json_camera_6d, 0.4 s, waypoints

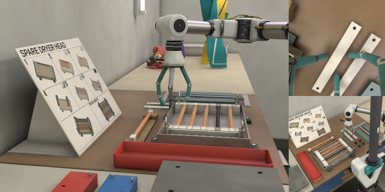R 103 36 1416, -1 99 17, 19 -16 97, 59, tips 0 -33 200, 34 19 199, -30 18 199. Camera 325, 0 -98 -21
{"arm": {"position": [0.103, 0.036, 1.416], "rotation": [-0.981, -0.045, 0.190, 0.195, -0.163, 0.967], "gripper": 0.059, "thumb": [0.000, -0.033, 0.200], "index": [0.034, 0.019, 0.199], "middle": [-0.030, 0.018, 0.199]}}

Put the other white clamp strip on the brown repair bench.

{"arm": {"position": [0.103, -0.013, 1.405], "rotation": [-0.981, -0.043, 0.190, 0.195, -0.176, 0.965], "gripper": 0.058, "thumb": [0.000, -0.033, 0.200], "index": [0.030, 0.017, 0.200], "middle": [-0.032, 0.018, 0.200]}}
